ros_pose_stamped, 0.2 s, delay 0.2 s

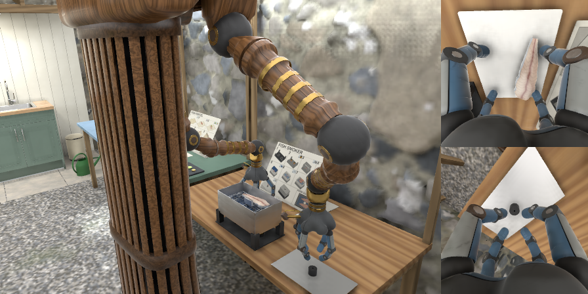R 308 -425 109, 0 0 -100, 100 -8 0, 49, tips 0 -35 179, 35 0 179, 0 34 179, -34 0 179. L 591 118 31, 0 0 -100, 79 62 0, 140, tips 0 80 179, 80 0 179, 0 -80 179, -80 0 179. Base. Camera -583 -957 862, 62 72 -32, 75 -66 -4
right_pose: {position: {x: 0.3078, y: -0.4247, z: 0.1085}, orientation: {x: 0.735, y: 0.679, z: -0.001, w: 0.000}}
right_gripper: {position: 0.0493}
right_thumb: {thumb_x: 0.0000, thumb_y: -0.0347, thumb_z: 0.1791}
right_index: {index_x: 0.0349, index_y: 0.0000, index_z: 0.1790}
right_middle: {middle_x: 0.0002, middle_y: 0.0342, middle_z: 0.1786}
right_ring: {ring_x: -0.0340, ring_y: 0.0003, ring_z: 0.1788}
left_pose: {position: {x: 0.5905, y: 0.1184, z: 0.0314}, orientation: {x: 0.438, y: 0.899, z: 0.000, w: 0.000}}
left_gripper: {position: 0.1400}
left_thumb: {thumb_x: 0.0000, thumb_y: 0.0800, thumb_z: 0.1791}
left_index: {index_x: 0.0797, index_y: -0.0003, index_z: 0.1788}
left_middle: {middle_x: -0.0001, middle_y: -0.0797, middle_z: 0.1789}
left_ring: {ring_x: -0.0800, ring_y: 0.0000, ring_z: 0.1790}
base: {forward: 0.0000, left: 0.0000, turn_left: 0.000}

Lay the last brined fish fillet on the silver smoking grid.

right_pose: {position: {x: 0.3081, y: -0.4248, z: 0.1084}, orientation: {x: 0.735, y: 0.679, z: -0.001, w: 0.000}}
right_thumb: {thumb_x: 0.0000, thumb_y: -0.0344, thumb_z: 0.1793}
right_index: {index_x: 0.0348, index_y: 0.0000, index_z: 0.1790}
right_middle: {middle_x: 0.0002, middle_y: 0.0345, middle_z: 0.1788}
right_ring: {ring_x: -0.0344, ring_y: 0.0003, ring_z: 0.1789}
left_pose: {position: {x: 0.5675, y: 0.1348, z: 0.0312}, orientation: {x: 0.547, y: 0.837, z: 0.001, w: 0.000}}
left_gripper: {position: 0.1404}
left_index: {index_x: 0.0793, index_y: -0.0003, index_z: 0.1788}
left_middle: {middle_x: -0.0001, middle_y: -0.0793, middle_z: 0.1789}
left_ring: {ring_x: -0.0790, ring_y: -0.0001, ring_z: 0.1791}
